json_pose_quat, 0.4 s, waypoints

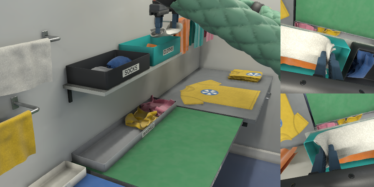R 787 -281 494, 4 2 -100, 0 100 2, 8. L 787 -84 496, 4 -2 -100, 1 100 -2, 8. Base. Camera 206 1148 684, 46 -82 -34, -88 -48 -1
{"right": {"position": [0.787, -0.281, 0.494], "rotation": [0.020, 0.000, 1.000, 0.009], "gripper": 0.008}, "left": {"position": [0.787, -0.084, 0.496], "rotation": [0.022, 0.003, 1.000, -0.012], "gripper": 0.008}, "base": [0.000, 0.000, 0.000]}

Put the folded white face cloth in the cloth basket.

{"right": {"position": [0.831, -0.282, 0.483], "rotation": [0.005, 0.000, 1.000, -0.002], "gripper": 0.006}, "left": {"position": [0.832, -0.082, 0.483], "rotation": [0.000, 0.000, 1.000, -0.001], "gripper": 0.005}}
